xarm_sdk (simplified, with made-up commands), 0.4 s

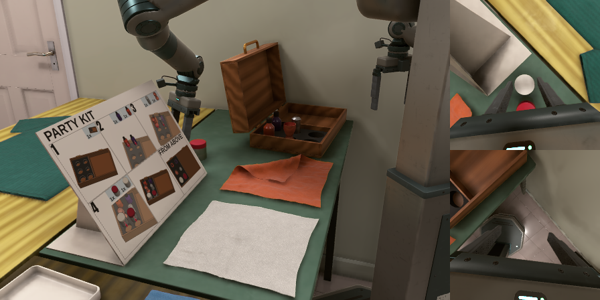R 372 -238 131, 0 0 -100, 0 -100 0, 128. L 447 515 59, -7 25 -97, 96 27 0, 67. Base. Camera -759 732 558, 88 -28 -39, -31 -95 -3
right.set_servo_cartesian([371.8, -238.3, 130.6, 179.9, 0.1, 0.0])
right.set_gripper_position(850)
left.set_servo_cartesian([447.3, 515.0, 59.2, -179.9, -14.8, 105.6])
left.set_gripper_position(444)
base.move(0.0, 0.0, 0.0)

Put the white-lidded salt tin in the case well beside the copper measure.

right.set_servo_cartesian([371.6, -238.5, 130.3, 180.0, 0.1, 0.0])
left.set_servo_cartesian([447.1, 514.1, 52.1, -180.0, -15.2, 105.6])
left.set_gripper_position(278)
